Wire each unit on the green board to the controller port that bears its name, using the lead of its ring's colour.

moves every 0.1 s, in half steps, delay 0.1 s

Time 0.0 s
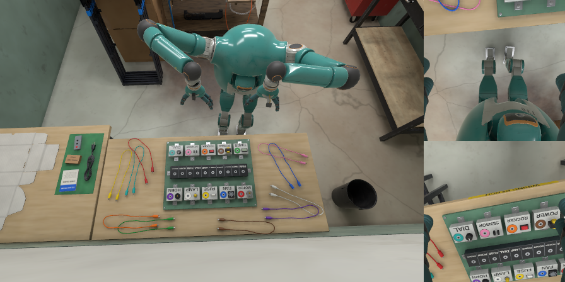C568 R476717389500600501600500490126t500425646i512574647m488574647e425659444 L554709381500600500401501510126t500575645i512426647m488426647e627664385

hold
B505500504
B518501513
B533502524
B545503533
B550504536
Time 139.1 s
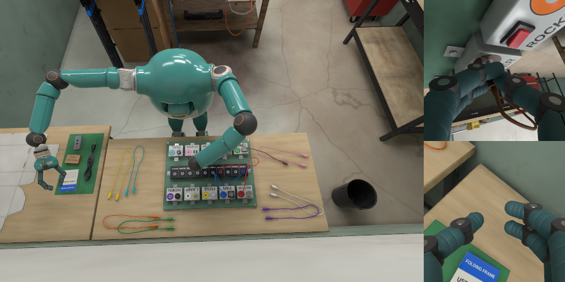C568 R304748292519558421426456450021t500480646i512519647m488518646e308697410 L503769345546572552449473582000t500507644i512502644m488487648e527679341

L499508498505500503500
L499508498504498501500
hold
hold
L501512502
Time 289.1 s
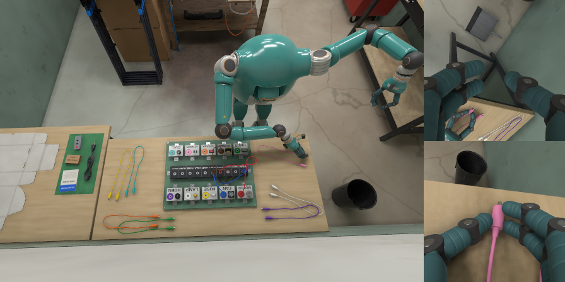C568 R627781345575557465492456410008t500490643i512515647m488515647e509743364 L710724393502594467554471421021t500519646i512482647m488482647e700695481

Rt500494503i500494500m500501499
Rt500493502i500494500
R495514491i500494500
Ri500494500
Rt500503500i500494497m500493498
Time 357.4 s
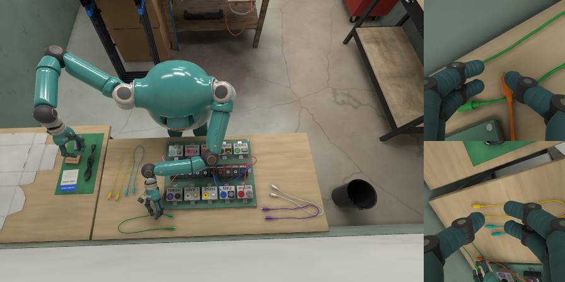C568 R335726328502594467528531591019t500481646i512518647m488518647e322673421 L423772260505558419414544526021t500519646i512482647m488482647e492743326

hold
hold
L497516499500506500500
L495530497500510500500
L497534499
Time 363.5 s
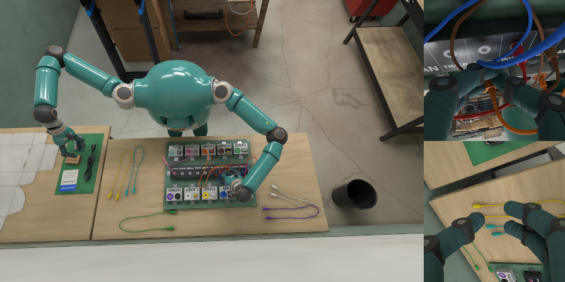C568 R335726328502594467528531591019t500481646i512518647m488518647e322672421 L516764313481579558402479496000t500506644i512500645m488484647e568711341

hold
L499508498
L501518496499500503500
L501518496
L499514498
L500512500
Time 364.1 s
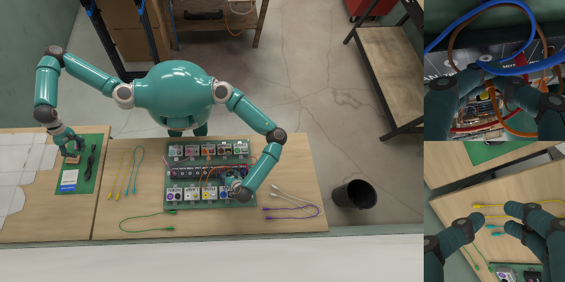C568 R335726328502594467528531591019t500481646i512518647m488518647e322672421 L516767313480579558402478496000t500506644i512500645m488484647e567712341

L500510500
L500506500
Lt500491496i500506497m500511496
Lt500489495i500508496m500513495
Lt500487493i500510495m500515494
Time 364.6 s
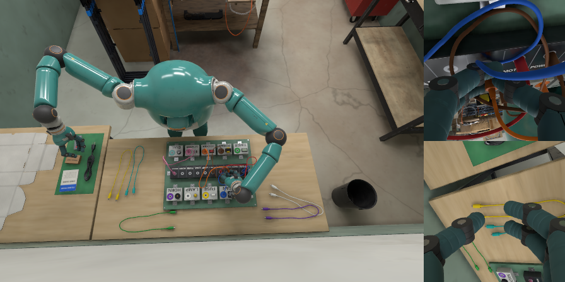C568 R335726328502594467528531591019t500481646i512518647m488518647e322672421 L516769313480579558402478496000t500506643i512500645m488484647e567713341

L500504500t500485492i500511494m500516493
Lt500482490i500513492m500519492
L500504500497500499500
L498506501497500497500
L499506503497500497500i500512493
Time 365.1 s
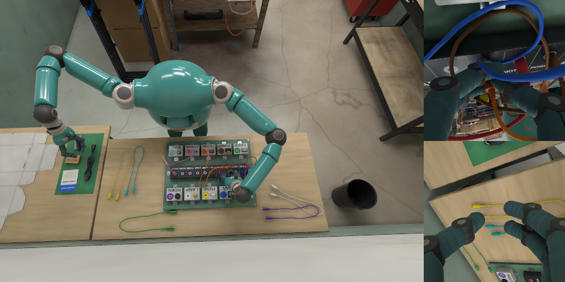C568 R335726328502594467528531591019t500481646i512518647m488518647e322672421 L516769313480579557402479496000t500505643i512502644m488485646e567713341

hold
hold
hold
L500494500
L500482500
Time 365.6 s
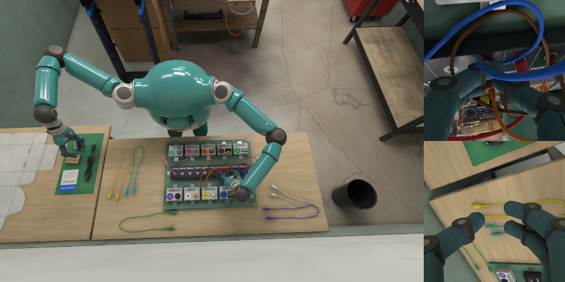C568 R335726328502594467528531591019t500481646i512518647m488518647e322672421 L516769313482580557402480497000t500505643i512502644m488485646e567713341

L501468502t500485492i500511494m500517493
L501456502t500491496i500506497m500512496
L498442501t500495498i500503499m500509497
L498428501e499454498
L500424500t500494497i500504498m500510497e500444500
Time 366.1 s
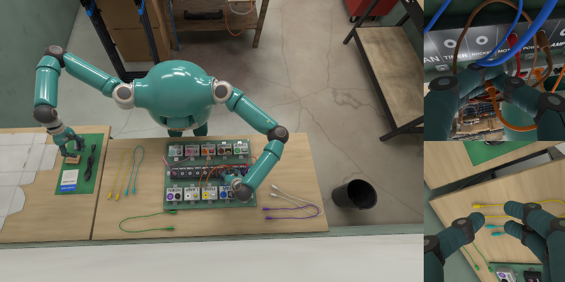C568 R335726328502594467528531591019t500481646i512518647m488518647e322672421 L516757313481581556402480497000t500506644i512501645m488484647e568708342

L503424501e498446501
L501434502e496452501
L500450500
L500474500
hold
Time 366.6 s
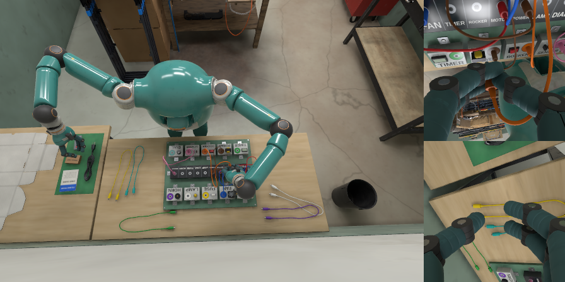C568 R335726328502594467528531591019t500481646i512518647m488518647e322672421 L516740313481581556402480496000t500506644i512501645m488484647e568695342

hold
hold
hold
hold
hold
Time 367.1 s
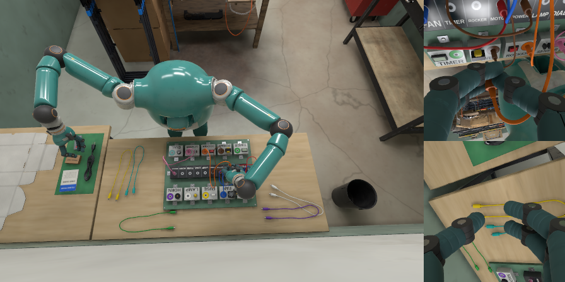C568 R335726328502594467528531591019t500481646i512518647m488518647e322672421 L516740313481580556402480496000t500506644i512501645m488484647e568695342

hold
hold
hold
L513514500500498500500
L523530501501494502500
L528548501501492502500
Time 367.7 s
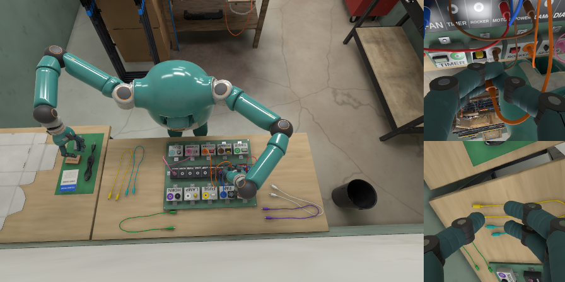C568 R335726328502594467528531591019t500481646i512518647m488518647e322672421 L518742313481580556402480495000t500506644i512501645m488484647e568695343

L524558503501490502500
L504560501
L485556499
L477548499500500500500
L477542499
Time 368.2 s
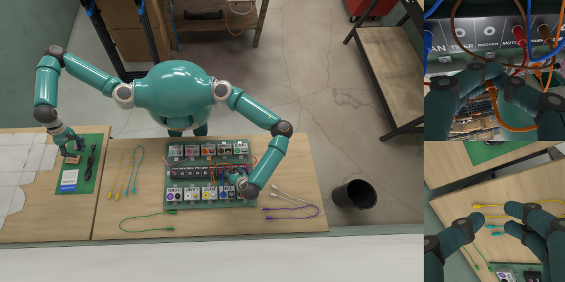C568 R335726328502594467528531591019t500481646i512518647m488518647e322672421 L520756313477580556403478490000t500506644i512501645m488484647e570701345

L485538499
L496530499
L498516501
L500506500
hold
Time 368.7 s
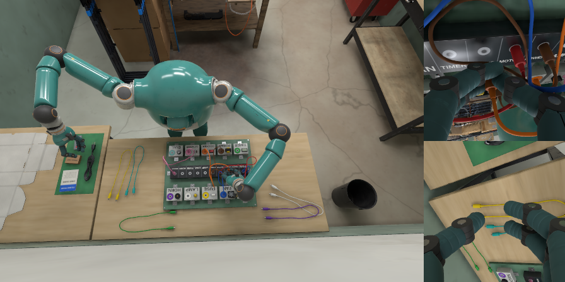C568 R335726328502594467528531591019t500481646i512518647m488518647e322672421 L516764313476580556403478490000t500506644i512501645m488484647e569706343

hold
L500480500
L500458500
L500444500e501468504
L503444497
L517462480
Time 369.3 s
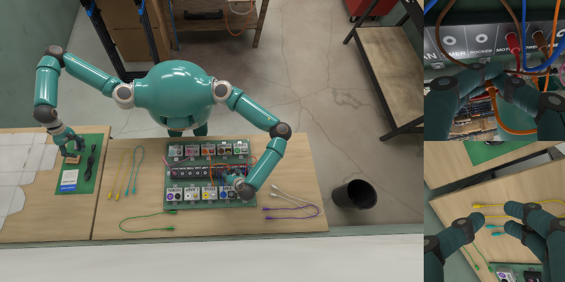C568 R335726328502594467528531591019t500481646i512518647m488518647e322672421 L517757313476580555403478490000t500506644i512501645m488484647e569702343

L526490464
L521522468
L511546482
L503556495
L497550505
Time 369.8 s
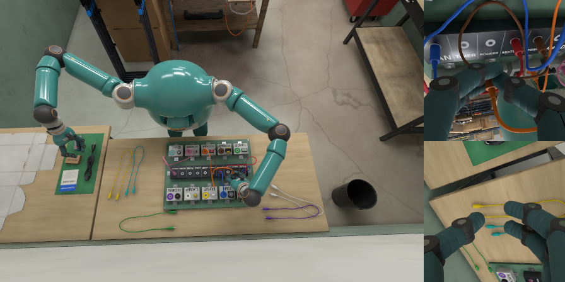C568 R335726328502594467528531591019t500481646i512518647m488518647e322672421 L521757307476580556403478490000t500506644i512501645m488484647e567702341

L490532516
L483512525
L480502528
L481502525
L490500514
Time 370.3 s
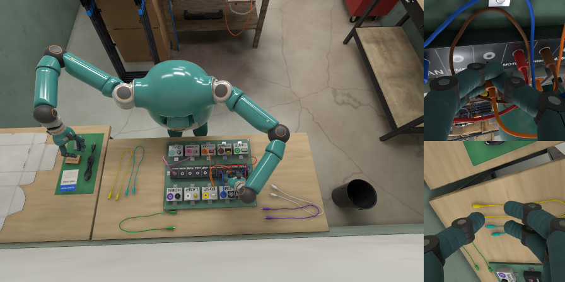C568 R335726328502594467528531591019t500481646i512518647m488518647e322672421 L518764311477580556403478490000t500506644i512501645m488484647e568705342

hold
L500500500
hold
L500502500
L501510497501500497500
L501516497501498496500
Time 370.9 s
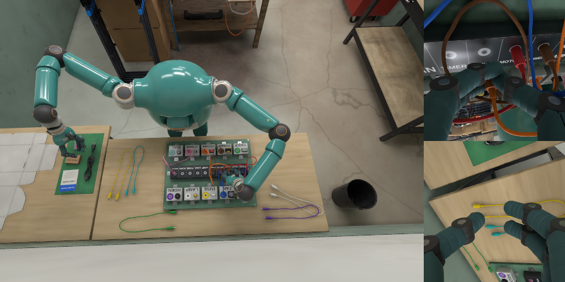C568 R335726328502594467528531591019t500481646i512518647m488518647e322672421 L517765313477580555403479490000t500506644i512501645m488484647e569705343

L499512498
L500504500
hold
hold
L499506498
L499512498
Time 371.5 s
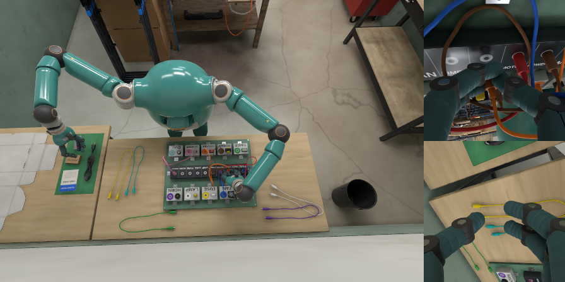C568 R335726328502594467528531591019t500481646i512518647m488518647e322672421 L517767313478580556403480489000t500506644i512501645m488484647e569706342

L500512500
L500510500
hold
Lt500491496i500507497m500512496
Lt500489495i500508496m500513495
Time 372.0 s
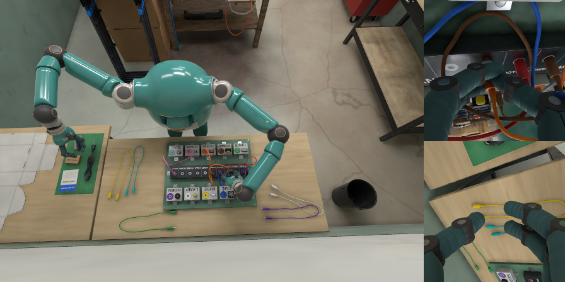C568 R335726328502594467528531591019t500481646i512518647m488518647e322672421 L517769313477580555403480489000t500506644i512501645m488484647e568707342

Lt500487493i500510495m500515494
L501506502t500482490i500513492m500519492
L501512502t500474483i500520487m500526487
L500520500t500474483
L498526501497500499500
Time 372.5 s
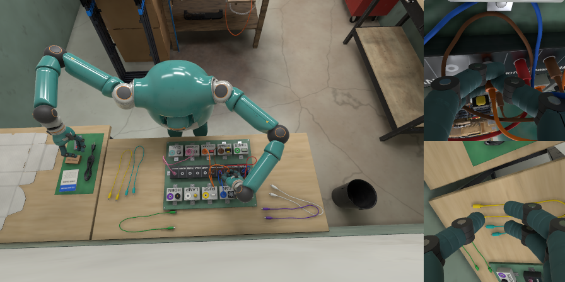C568 R335726328502594467528531591019t500481646i512518647m488518647e322672421 L517770313477580555403480489000t500505643i512503644m488485647e568708342

L499528503
L499526503m500526488
L497514503t500480487i500516490m500519491
L492498503498500501500t500488492i500510495m500514494
R497500499500502500500 L492488503t500492495i500507497m500511496
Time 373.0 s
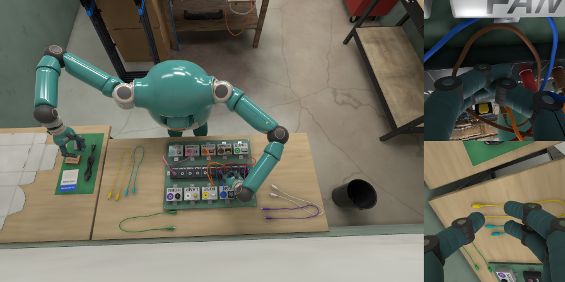C568 R335726328502594467528531591019t500481646i512518647m488518647e322672421 L518773313478581555402481490000t500496639i512508640m488493643e568709342

L492488503t500495497i500505498m500509497
Lt500498499i500503499m500507498
L496498501t500501501i500500501m500504499
Lt500504503i500498502m500501500
Lt500505503i500496503m500500501
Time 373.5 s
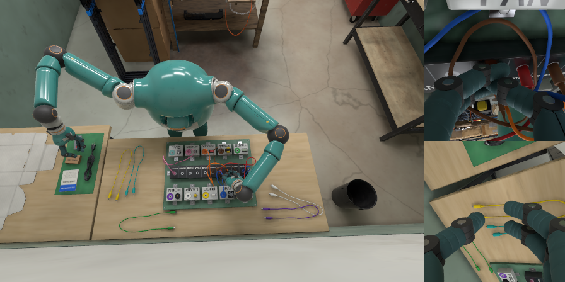C568 R335726328501594467528531591019t500481646i512518647m488518647e322672421 L517771313478581554402481490000t500498640i512507642m488492644e568708342

hold
L500500500i500497502
Lt500504502
Lt500503502m500501500
hold
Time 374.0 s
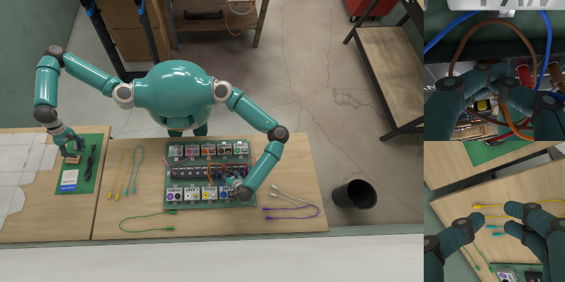C568 R335726328501594467528531591019t500481646i512518647m488518647e322672421 L517771312478581554402481490000t500499641i512507643m488491645e568708342

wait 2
Lt500505503i500494503
Lt500511504i500486504m500497501
Lt500517504i500481503m500494501
Lt500518504i500481503m500493501
Lt500521505i500479505m500494501
Lt500523506i500480506
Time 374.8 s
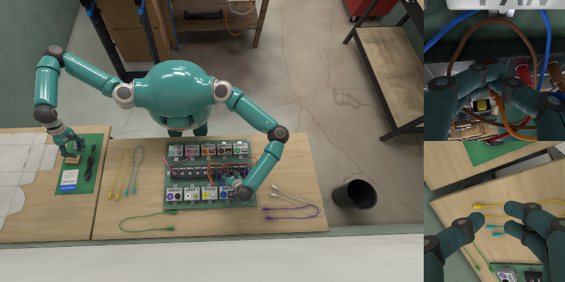C568 R335726328501594467528531591019t500481646i512518647m488518647e322672421 L517771313478581554402480490000t500503640i512504640m488486646e568708342

Lt500523506m500499500
Lt500513502i500491502
Lt500506501i500492502
Lt500501500i500492502
L502494499t500497500i500491503
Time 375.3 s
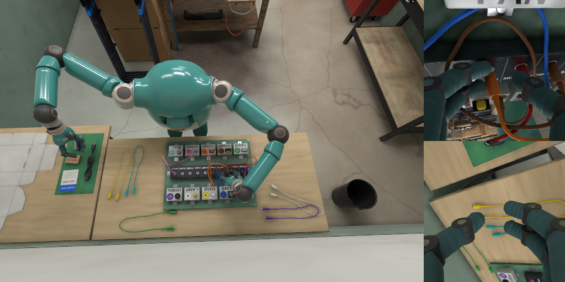C568 R335726328501594467528531591019t500481646i512518647m488518647e322672421 L517771313478581554402480490024t500527647i512489645m488484647e568708342

L502486499t500495500i500491503
L500478500t500493499
L501476502t500493499i500501500
L501484502t500494499i500503499
L500494500i500504499
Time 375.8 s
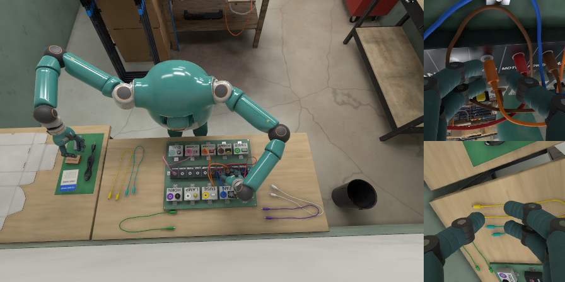C568 R335726328502594467528531591019t500481646i512518647m488518647e322672421 L517766313478581554402481490021t500520646i512481648m488484647e569706343

hold
hold
L499498503497508505500t500498500i500502500m500502500
L499498504497516509500t500496499i500503499m500502499
L500498506496518512500t500491497i500507498m500507498
L497500505496516512500t500496499i500503499m500502499
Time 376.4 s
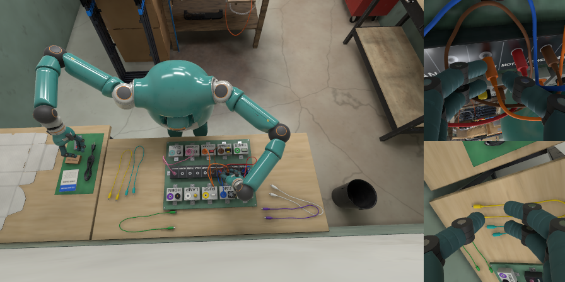C568 R335726328501594467528531591019t500481646i512518647m488518647e322672421 L517766313478581554403477496014t500516646i512485647m488485646e569706343

L499500504498510507500t500502501i500499501m500500501
hold
Lt500503501i500498501m500498501
Lt500496500i500504500m500503500
Lt500495500i500505500m500505500
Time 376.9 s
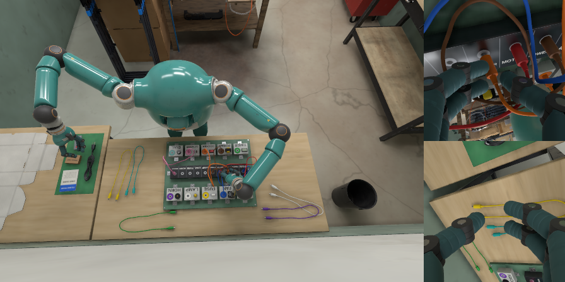C568 R335726328501594467528531591019t500481646i512518647m488518647e322672421 L517766314478581555404472504012t500515646i512486647m488486647e569707343

Lt500495500i500505500
Lt500495500i500505500m500505500
Lt500495500i500505500m500505500
Lt500499500i500501500m500501500
Lt500493496i500506497m500506497
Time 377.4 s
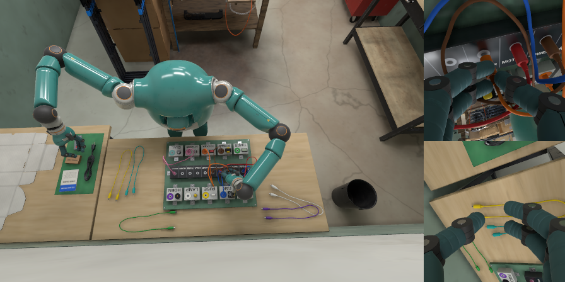C568 R335726328501594467528531591019t500481646i512518647m488518647e322672421 L517766314478581555404472504000t500508646i512493647m488492647e569707343

Lt500484492i500512494m500513494
Lt500487494i500510496m500511495
Lt500493497i500505498m500507497
L500506500t500493497i500505498m500507497
L502512499t500492496i500506497m500508497
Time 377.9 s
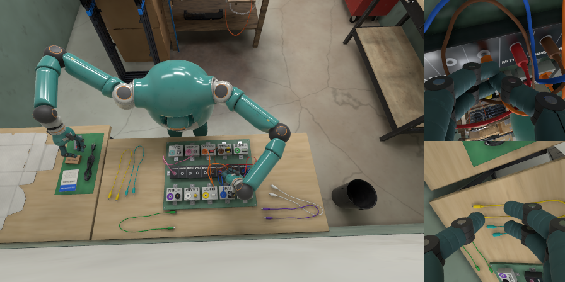C568 R335726328501594467528531591019t500481646i512518647m488518647e322672421 L517766314478581555404472504000t500503644i512497645m488495646e569707343

L502518499i500507497
L502520499t500490495m500508497
L503524501t500490495m500506498
L503528503t500494497i500502499m500501500
L505526503t500495498i500499500m500498501
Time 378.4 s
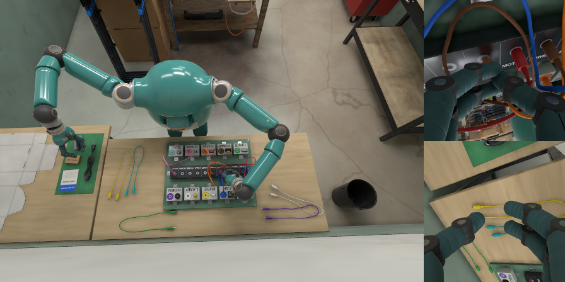C568 R335726328502594467528531591019t500481646i512518647m488518647e322672421 L516767314478581555404471504000t500506645i512499645m488500644e569708343

L505518503
Lt500495498i500502499m500498501
L500498500t500495498m500502500
L500488500t500494497i500504498
L500480500
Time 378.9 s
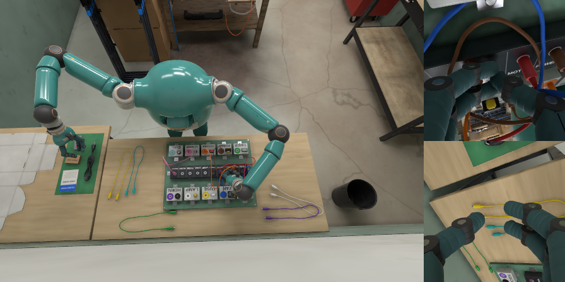C568 R335726328501594467528531591019t500481646i512518647m488518647e322672421 L517770314478581555404472504000t500504644i512496645m488497645e569709343

L500484500t500499499i500500499m500498500
Lt500508501i500492501m500491501
Lt500514501i500487501m500486501
Li500487502m500486502
Lm500489501
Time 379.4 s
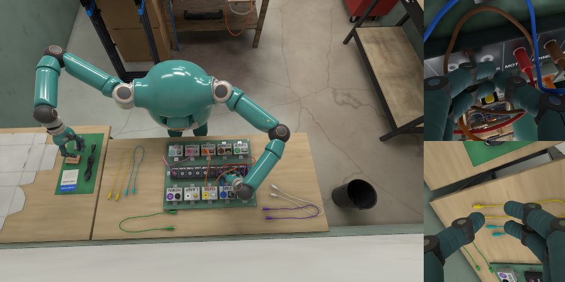C568 R335726328501594467528531591019t500481646i512518647m488518647e322672421 L517768314478581555404472504002t500510645i512491646m488492645e569708343

Lm500492501
Lt500502500m500494501
Lm500498500
hold
Lm500501500
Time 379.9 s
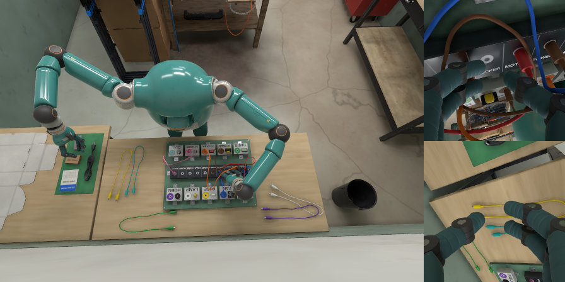C568 R335726328501594467528531591019t500481646i512518647m488518647e322672421 L517768314478581555404472504020t500519645i512483647m488480647e569708343

Lm500502500
hold
hold
hold
L503480495
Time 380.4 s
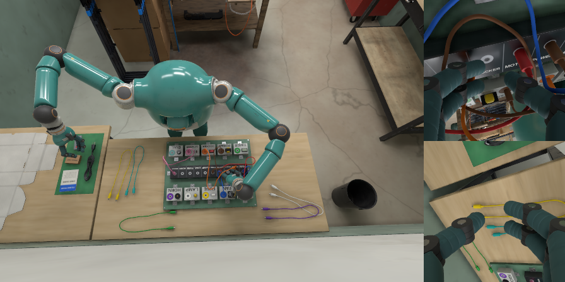C568 R335726328501594467528531591019t500481646i512518647m488518647e322672421 L517768314478581555404472504020t500519645i512483647m488482646e569708343

L504456488
L505434484
L507424483
L507418483
L506418485e492464494
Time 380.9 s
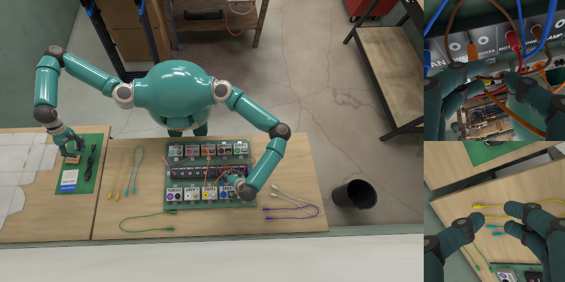C568 R335726328501594467528531591019t500481646i512518647m488518647e322672421 L518755311478581555404472504020t500519645i512482647m488482646e569703343

L503432491e493458498
L501448497e493460498
L500472500e496476499
hold
L500500500
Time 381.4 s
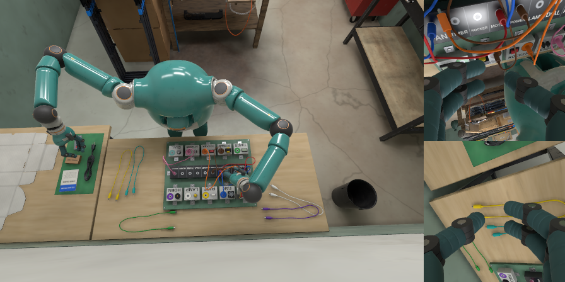C568 R335726328501594467528531591019t500481646i512518647m488518647e322672421 L519738308478581555404472504020t500519645i512482647m488482646e567693342

hold
L500500500
L500500500498500501500m500499500
L497496505489500499500
L492488509478498497500
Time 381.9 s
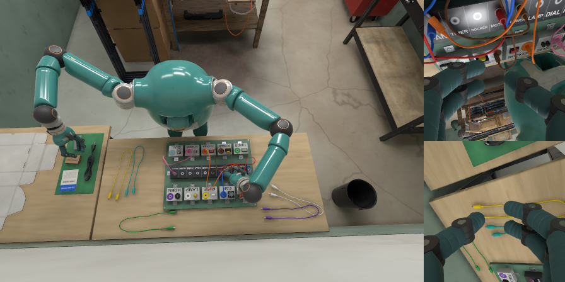C568 R335726328501594467528531591019t500481646i512518647m488518647e322672421 L519738308478581554404472504020t500519645i512482647m488482646e567693342

L490482514467496496500
L487480517458496495500
L485478520454496494500
L485478520451496493500
L485478520451496493500
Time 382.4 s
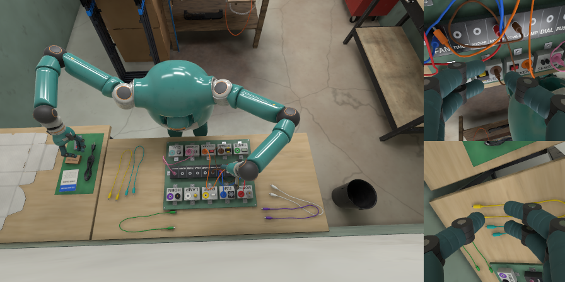C568 R335726328502594467528531591019t500481646i512518647m488518647e322672421 L516734311481595524403479510020t500519645i512482647m488482646e575687354

L483478520452496495500
L485480520454496494500
L487482517458496495500
L488484515465498495500
L490488509473498496500
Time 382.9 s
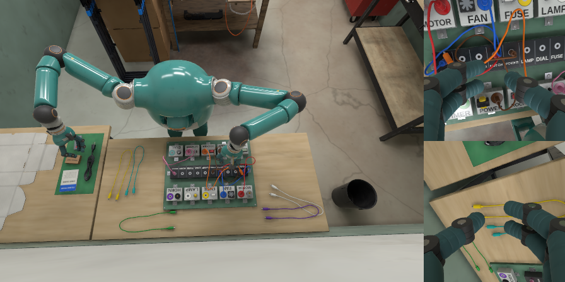C568 R335726328502594467528531591019t500481646i512518647m488518647e322672421 L512728315488597479401491513020t500519645i512482647m488482646e580681368

L495494504
L500498500496500501500
hold
L501502502500500500500
hold
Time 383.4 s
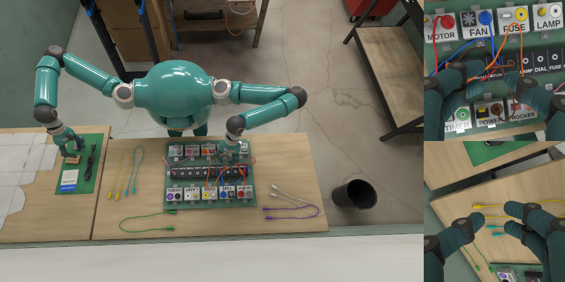C568 R335726328501594467528531591019t500481646i512518647m488518647e322672420 L511726316490594467401494514020t500519645i512482647m488482646e581680372

L500500500 B499500500
B491500500
B476500500
B461499500
B451499499
